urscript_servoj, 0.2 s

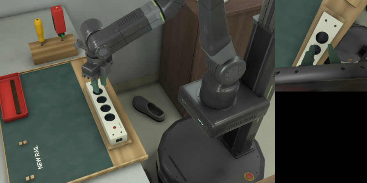R joints 5 29 84 0 67 55, 529 -109 94, 0 1 -100, -87 -50 0, 32. Torso joints 302. Camera 789 701 910, -32 -63 -71, -89 45 0
servoj([0.0949, 0.5018, 1.4625, 0.0067, 1.1751, 0.9540])
rq_move(180)
set_torso([0.302])

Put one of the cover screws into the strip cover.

servoj([0.1717, 0.5135, 1.4466, 0.0068, 1.1830, 0.5282])
rq_move(209)
